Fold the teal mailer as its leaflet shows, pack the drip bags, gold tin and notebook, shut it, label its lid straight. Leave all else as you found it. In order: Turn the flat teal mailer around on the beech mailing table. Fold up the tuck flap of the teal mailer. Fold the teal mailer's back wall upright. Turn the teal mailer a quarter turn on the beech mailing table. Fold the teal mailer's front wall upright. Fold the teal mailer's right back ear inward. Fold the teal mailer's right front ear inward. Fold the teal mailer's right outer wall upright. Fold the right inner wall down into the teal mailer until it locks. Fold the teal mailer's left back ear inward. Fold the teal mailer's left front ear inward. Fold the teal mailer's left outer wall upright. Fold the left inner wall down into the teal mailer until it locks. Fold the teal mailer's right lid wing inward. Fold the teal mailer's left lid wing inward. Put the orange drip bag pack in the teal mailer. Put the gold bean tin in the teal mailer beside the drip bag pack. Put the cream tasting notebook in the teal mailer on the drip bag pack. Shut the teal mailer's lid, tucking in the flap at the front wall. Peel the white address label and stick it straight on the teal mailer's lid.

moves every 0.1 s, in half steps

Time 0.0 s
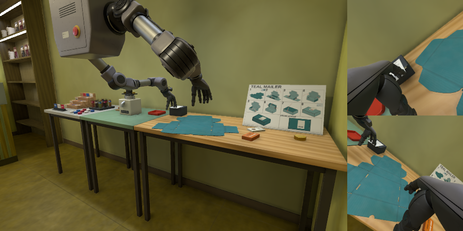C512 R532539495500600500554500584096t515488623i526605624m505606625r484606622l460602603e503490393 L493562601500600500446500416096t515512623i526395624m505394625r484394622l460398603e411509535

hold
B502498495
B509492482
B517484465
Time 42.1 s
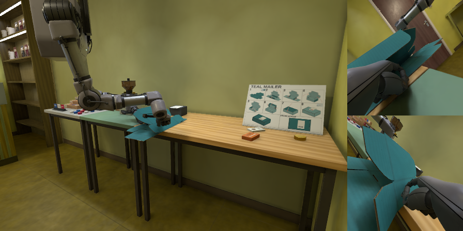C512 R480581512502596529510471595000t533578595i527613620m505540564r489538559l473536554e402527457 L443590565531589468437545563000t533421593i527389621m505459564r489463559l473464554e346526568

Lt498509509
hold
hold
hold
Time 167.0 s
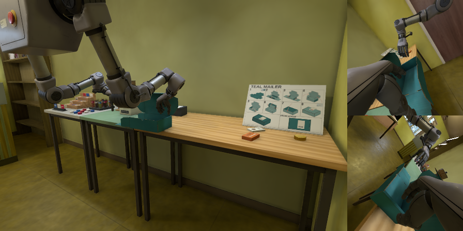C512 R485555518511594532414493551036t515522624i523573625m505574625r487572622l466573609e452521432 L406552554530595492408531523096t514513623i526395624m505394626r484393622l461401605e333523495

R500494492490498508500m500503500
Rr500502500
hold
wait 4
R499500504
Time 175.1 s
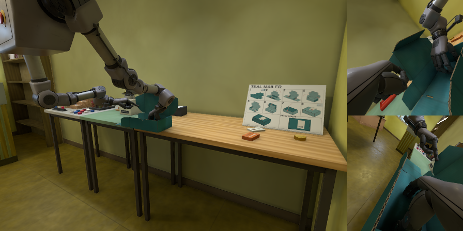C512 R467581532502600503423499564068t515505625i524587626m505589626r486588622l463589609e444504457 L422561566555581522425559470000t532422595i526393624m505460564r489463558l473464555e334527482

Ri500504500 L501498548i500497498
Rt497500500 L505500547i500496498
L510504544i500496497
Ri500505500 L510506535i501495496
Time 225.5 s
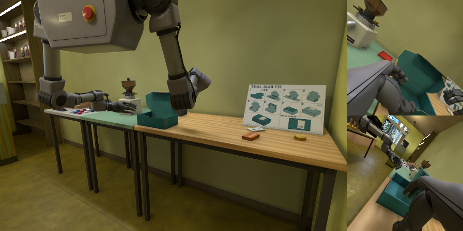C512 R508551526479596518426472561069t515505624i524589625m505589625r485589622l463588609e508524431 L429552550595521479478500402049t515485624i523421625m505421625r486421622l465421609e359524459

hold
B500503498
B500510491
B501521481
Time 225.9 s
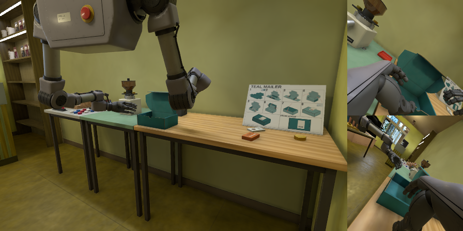C512 R507551525479596518427472562069t515505624i524589625m505589625r485589622l463588609e506524431 L429552551595521477477500403049t515485624i523421625m505421625r486421622l465421609e358524460

B502533471
B503544463
B504553455
B505559449
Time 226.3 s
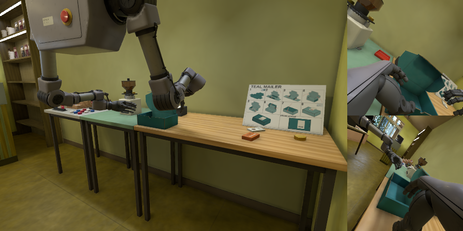C512 R501551523481596520435472570069t515505624i524589625m505589625r485589622l463588609e492524430 L427552557592521466466500406049t515485624i523421625m505421625r486421622l465421609e347524474

B506564444
B506566443
B507568441
B507567441
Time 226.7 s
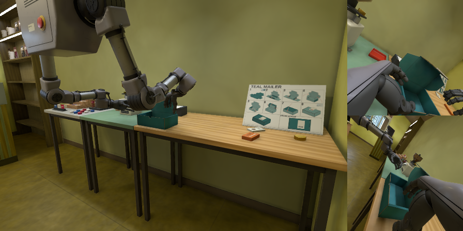C512 R492551522485596523448472581069t515505624i524589625m505589625r485589622l463588609e467524431 L424552568585521451450500413049t515485624i523421625m505421625r486421622l465421609e332524499

B506565443
B505560448
B505554453
B504546460
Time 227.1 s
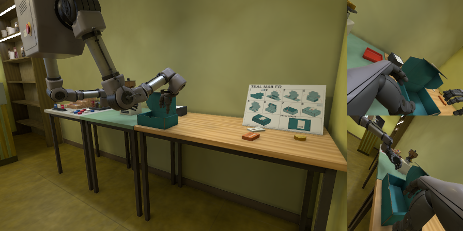C512 R484551522489596525460472587069t515505624i524589625m505589625r485589622l463588609e445524436 L424552578576521439438500422049t515485624i523421625m505421625r486421622l465421609e322524524

B503537467
B502526477
B501516486
R502500499
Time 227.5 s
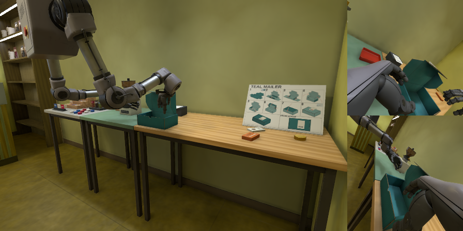C512 R481551522490596526466472590069t515505624i524589625m505589625r485589622l463588609e435524440 L425552582572521434433500426049t515485624i523421625m505421625r486421622l465421609e319524537

hold
hold
hold
hold
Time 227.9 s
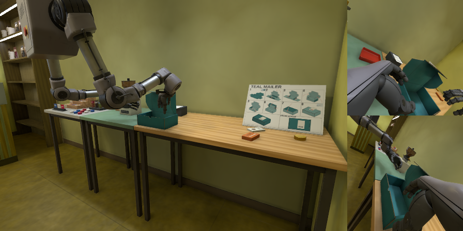C512 R481551522490596526466472590069t515505624i524589625m505589625r485589622l463588609e435524440 L425552582573521435433500426049t515485624i523421625m505421625r486421622l465421609e319524537

hold
R496504516500498500500
R492508535500494500500
R485514562500490500500
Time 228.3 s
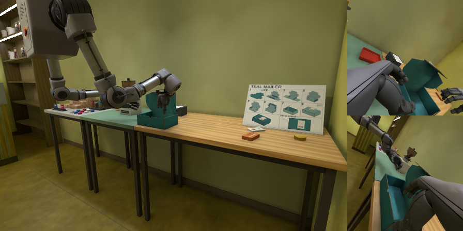C512 R480552527489596525463472589069t515505624i524589625m505589625r485589622l463588609e434524444 L425552582573521435433500426049t515485624i523421625m505421625r486421622l465421609e319524537

R479522579498486500500t500499500i500501500m500501500r500501500l500502499
R476534585493486496500
R477546579487486493500 L501500502
R479562561480488489500t500496500i500504500m500504500r500504500l499506498 L509500513500498500500
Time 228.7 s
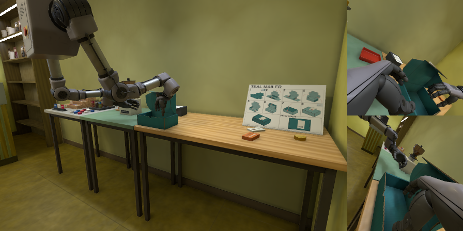C512 R475561543490598518453479586071t515504624i524589625m505590625r485590622l464586610e432519463 L425553582573521435433500426049t515485624i523421625m505421625r486421622l465421609e319524537

R484574543477492486500t500499500i500501500m500501500r500501500l499504499 L520502529500496500500
R491574522479494487500t500496500i500504500m500504500r500504500l499506498 L533502551500494500500
R495572511482494488500t500499500i500501500m500501500r500501500l500502499 L545502568500492500500
R499560504488496491500t500495500i500504500m500505500r500504500l499504498 L556502583500490500500
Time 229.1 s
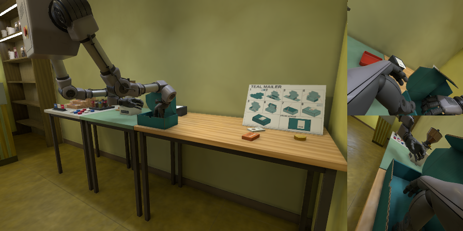C512 R473576547498600503448496585077t515501624i525593625m505593625r485593622l462592608e431514475 L433553594576521438437500423049t515485624i523421625m505421625r486421622l465421609e328523543

R500546500493500494500t500493500i501507500m500507500r499506500l499506498 L560504586500490500500
R499530498497500497500t500493500m500507500r499507500 L561504580500490500500
R499518498499500498500 L561502570500492500500
R499512496 L559504545
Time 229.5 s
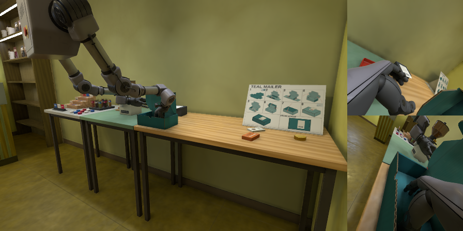C512 R473582547500600501448499585091t515494624i525600625m505600625r484600622l462596606e432513476 L446553610579520442441500419049t515485624i523421625m505421625r486421622l465421609e346515556

R497514493 L557502522501498502500
R498516491496500499500 L545504490
R498518491m500500501 L532504471
R496520489m500500502 L511504453498500500500
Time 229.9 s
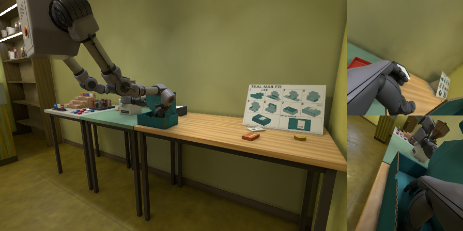C512 R474582547500600501448499585092t515494624i525600625m505601624r484600622l462596606e432513476 L455554607579521443441500419049t515485624i523421625m505421625r486421622l465421609e356512558

R496522489 L492502449499502498500
Rt500499500 L477508441497508497500
Rm500500503 L475510441497512495500
L483508441495514495500
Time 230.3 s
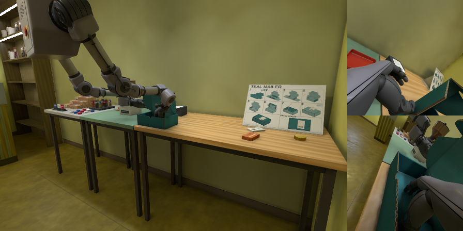C512 R474582547500600502447499585092t515494625i525600625m505600624r484600622l462596606e432513476 L451555596576518438437500422046t515483624i523421625m505421625r486421622l465421609e349518550

L496504439494516492500
L511496445494518492500
L524488452495518495500t500502500i500502500m500502500r500502500l500502500
L533482465495514497500t500499500i500501500m500501500
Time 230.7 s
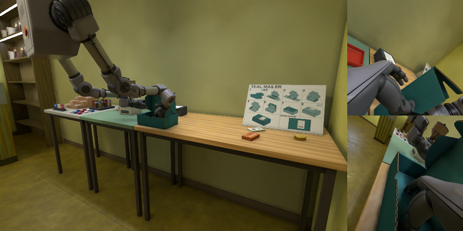C512 R474582548500600502447498585092t515493625i525600625m505600625r484600622l462596606e432513476 L454553585569512428428500431046t515483624i523422625m505422625r486422622l465422609e351519547

Rm500501502 L535482475497508497500t501492499i500504499m500502499r500504500l501504500
L530486485t502480497i499509499m500505499
L524492487500498500500t502477495i499511499m500506499r500505500l501504500
Rm500501502 L519496490500496500500t502487497i499507499m500503499
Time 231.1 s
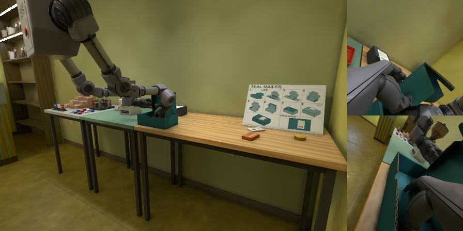C512 R474582548500600502448498585092t515493625i525600625m505600625r484600622l462596606e432513476 L460550582568510427427500432025t515468622i523429625m505427624r487426622l466426609e356518546

Rt499499499 L514498491500492500500t500495499i499507499m500504500r500505500l501505500
L510500492500486500500i499508499m500504500r500505500l501506500
Rm500502502 L508500492500480500500t500497500
L508502494500474500500t501494499i500506499m500503499r500504500l501503500
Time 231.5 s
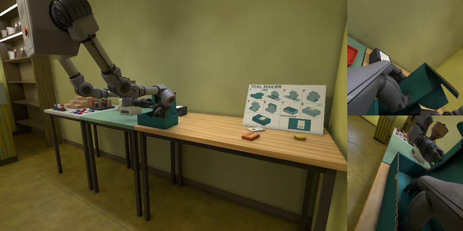C512 R474582548500600503448498585092t515493624i525600625m505600625r484600622l462596606e432513476 L462550582575511435435500424019t515466622i522435624m505431624r487432622l467432609e355520541

L506502493500470500500t501492498i500505499m500503499r500503500l501503500
Rt499499500 L503502495498468500500t501491498i500505499m500504500r500503500
L503500495498466500500i500505499
L503500497500468500500t501493499i500506499m500504500r500503500l500502500
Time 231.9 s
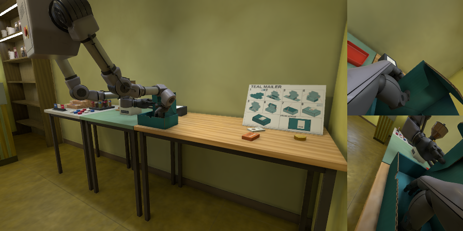C512 R474582547500600503448498585092t515493624i525600625m505600625r484600622l462596606e432513476 L464550582588510454453500411008t515459620i522438623m505435624r488435622l468434609e353524529

Rt499499500 L501502496500470500500t501493498i500507498m500504499r500503500l501503500
L501500496500476500500t500493498i499508498m500504499r500503500l501503500
L501500496500484500500t500491497i499509497m500504499r500503500
Lt501490496i499510497r500503499l500503499
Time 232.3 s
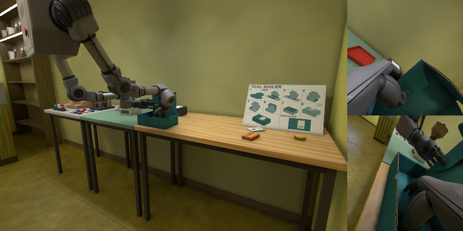C512 R474582547500600503448498585092t515493624i525600625m505600626r484600622l462596606e432513476 L464550582594510467467500406004t514458621i522440623m505438623r488438622l468435610e354525520

L500502498500496500500t502489496i499510497m500504499r500505498l500504499
Rm500502501 Lt502487495i499511497m500504499r500505498l500503499
Lt502486495i499512496m500505499l500502500
Lt502485494i499513496l500502500
Lm500505498l500502500
Lt501489496i499510496m500504498r500503499l500503499
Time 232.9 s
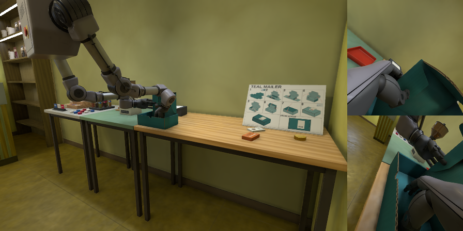C512 R474582548500600502448498585092t515493624i525600625m505600625r484600622l462596606e432513476 L464550582594510468467501405003t514458621i522440624m505439624r488439622l468436609e354525520

Rm500503501 Lt501493498i500507498m500503499l500503499
Lt500496499i500505498l499502500
Lt500498500i500504499m500502500r500502499l499501500
Lt500499500i500505498l499501500
Lt500500501m500501499l499502500
Rm500503502 Li500504499r500501500l499501500
Lt501500500i500503499l499501500
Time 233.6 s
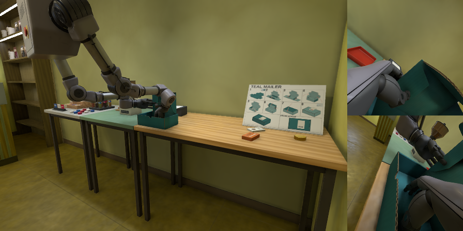C512 R474582547500600502448498585092t515493624i525600625m505600625r484600622l462596606e432513476 L464550582594510468467501405006t514461623i522441624m505439624r488439622l468436609e354525520

Lt501498500i500502500m500501500l499502500
Ll499501500
Lt500499500l499501500
L499502498498504500500i500501500m500500499
Rt498499500 L499502498498510500500m500501500
L498502500500518502500t500500499i500500499m500500499r500500499l500500499
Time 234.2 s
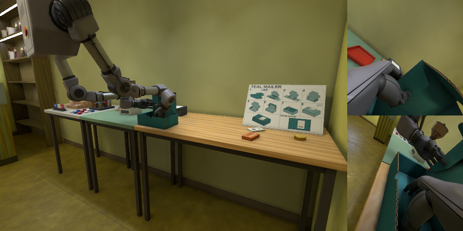C512 R474582547500600502448498585092t515494624i525600625m505600625r484600622l462596606e432513475 L464550582593510465464500407007t514461623i522440625m505439624r488439622l468436610e353525522

L498502500500524502500t500499500i500501499m500501500r500501500l500501500
L498502501500528500500t500500499i500500499m500500499r500499500l500499500
L495502503500530500500t500502500i500499500m500498500r500498500l500498500
Rt499498499 L495502503500532500500t500506500i500495500m500494500r499494500l499494500
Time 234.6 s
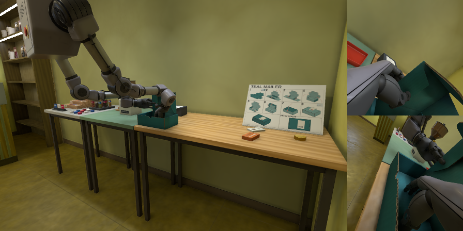C512 R474582547500600503448498585092t515494625i525600625m505601625r484600622l462596606e432513475 L464550582584510447447500415009t514463623i522439624m505438624r488438622l468435609e354524532

L495502503500532500500i500497501m500496501r500497500l500498500
R494518490 L493502504500530500500t501508501i501494501m500495501r500495500l499496500
R496512493t500499500i500499500m500500501r500499500 L490500506500528502500t501508501i500495501r500498500l500499500
R495500497494502501500t500504501i500497501m500499500 L486500509500522502500t501512501i501491500m500494501r500495500l499495500
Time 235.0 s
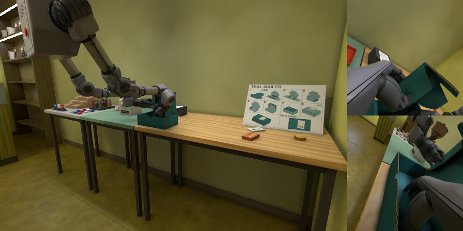C512 R474582547500600502448498585093t514493624i525600625m505602626r484600622l462596606e432513475 L462550582571510431430500428024t515472624i522432625m505432625r487432622l467431609e357519544

R496484501496502501500t501512502i500494501m500496500r500496500l500498501 L478500513502514500500t501508501i500497500m500498501r500499500l500499500
R499462504501502502500t501526502i499488502m500492500 L467502519t501509500i500496500m500495500r500496500l499496500
R505440503509502506500t501528501i499486501m500492500r500495500l501497501 L459504527t500502500
R505424495518504510500t500492498i500504499m500500499r500499500l500499500 L449506533501498502500t500503500i501494500m500493500r499494500l499494500
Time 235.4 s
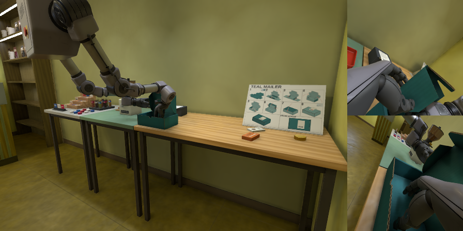C512 R474574548498600504449495586062t515514627i524589627m505595626r485596622l462594607e431514475 L456550586567511426426500433040t515482624i523427625m505427625r487429622l467427609e354517549

R508418483523506514500t500485498i501505499m500500499r500497500l501497501 L443506534505498503500t500499500i500497500m500496500r500496500l499497500
R515426462523510514500t500486498i500504499m500497500r500495500l501497501 L441502517511504507500t500503500i501494500m500494500r499494500l499495500
R520438443520514513500i500499499l501496502 L445500499518510510500i500497500m500497500
R522458417514518510500i500498499m500495500r500496500 L449498480525514514500i500498500m500499500
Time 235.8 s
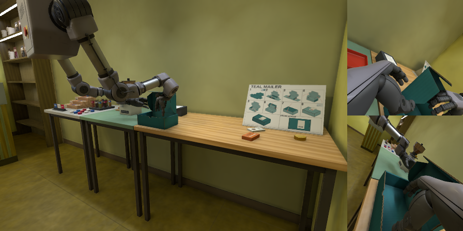C512 R476558542490597520457477587074t515503625i525592626m505592625r485591622l463591608e431520463 L444551590564520426424502435047t515483624i523421625m505421625r486422622l465422609e344519550

R524478401507522506500t500502500i500498500m500497500 L454498467527516515500
R524490391500526502500t500508500i500497500 L456496459529518515500
R524496391498528500500t500515500i500493501m500496500 L460496460529518515500
R524498389498528500500t500499500i500501500m500499500 L460496462531518516500
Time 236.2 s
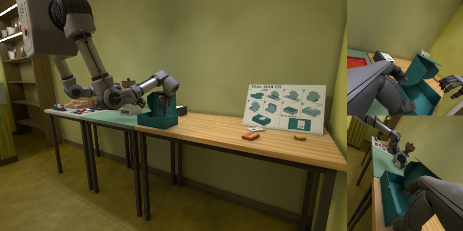C512 R481555520493597524474475593064t515510625i524588626m505589625r485590622l463589609e431525438 L434551582551543426416506445048t515484624i523421625m505422625r486421622l465421609e335523544

R526500389496528501500i500501500m500501500 L460498462529518515500
R527498387496528501500m500502500 L456498467531518516500
R524498389496528499500 L452498478532516514500
R523498394496526499500 L448498494533514510500
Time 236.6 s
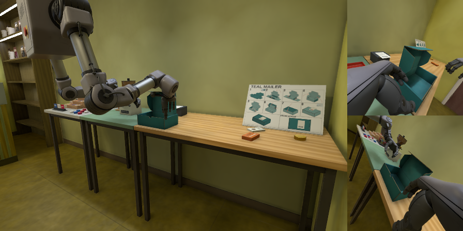C512 R487554497498597522493478597070t515504625i524589626m505589625r485590622l463589609e434521407 L424551576537564433410507457048t515484624i523421625m505422625r486421622l465421609e329524539

R520498408498524500500 L447500508534514506500
R517498428498520500500 L446500518536514502500
R510500451498512500500 L443502522538512503500
R506500477500506500500 L441502525538510503500
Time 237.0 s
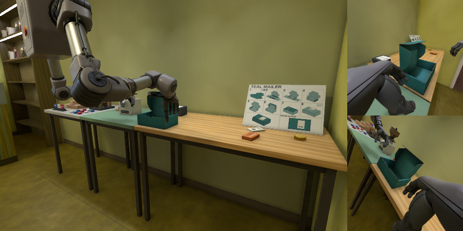C512 R490554481501598521507479598070t515504625i524589626m505589625r485590622l463589609e437510386 L412552579529581449406514468048t515484624i523421625m505422625r486421622l465421609e318523540

R502500492 L441502525536512502500
L441502523536512502500
L443502523536510502500
L443502522536510502500
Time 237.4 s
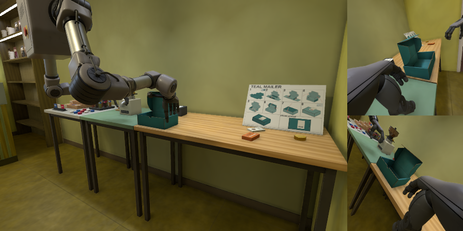C512 R491554480501598521508479597070t515504625i524589626m505589625r485590622l463589609e438508384 L399553585524593471404519481048t515484624i523421625m505422625r486421622l465421609e305519542

L443504522536512502500
L443504522534512502500
L448504519531510501500
L459502515524506502500
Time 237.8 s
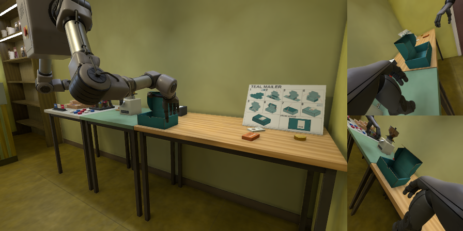C512 R491554480501598521508479597070t515504625i524589626m505589625r485590622l463589609e438508384 L387554591522597493402521494048t515484624i523421625m505422625r486421622l465421609e290511544

L475502510516504502500
L488502505508502500500
hold
hold
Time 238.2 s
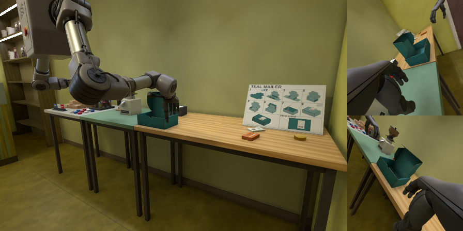C512 R491554480501598521508479597070t515504625i524589626m505589625r485590622l463589609e438508384 L384554592521598501402521497048t515484624i523421625m505422625r486421622l465421609e286508544

hold
hold
hold
R500500498
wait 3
B500499501
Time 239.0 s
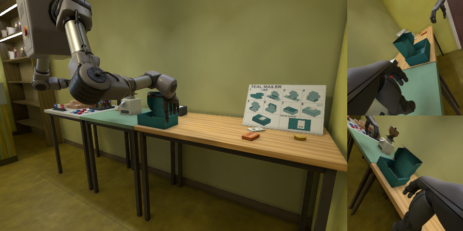C512 R491554480501598521508479597070t515504625i524589626m505589625r485590622l463589609e438508384 L384554592521598500402521497048t515484624i523421625m505422625r486421622l465421609e286508544

B500494505
B500485514
B501473524
B501462534
